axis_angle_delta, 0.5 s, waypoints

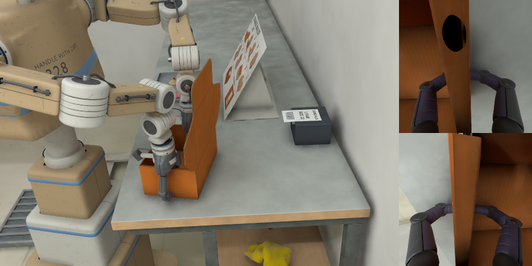R 388 -99 9, 0 9 -100, 0 100 9, 27, tips 0 -20 130, 0 23 129. L 393 119 5, 0 -2 -100, 0 100 -2, 4, tips 0 11 130, 0 -9 129. Base. Camera 760 -977 726, -26 83 -49, 96 25 -8

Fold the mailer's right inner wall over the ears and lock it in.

right position: 0.0 -0.4 -0.1; rotation: -1.00 -0.01 0.00 4.3; gripper: 1.1; thumb: 0.0 1.4 -0.8; index: 0.0 -2.2 -1.1
left position: -0.2 0.0 -0.8; rotation: 0.21 0.91 -0.36 0.3; gripper: 0.0; thumb: 0.0 -1.9 -1.4; index: 0.0 2.5 -1.9
base: 0.0 0.0 0.0
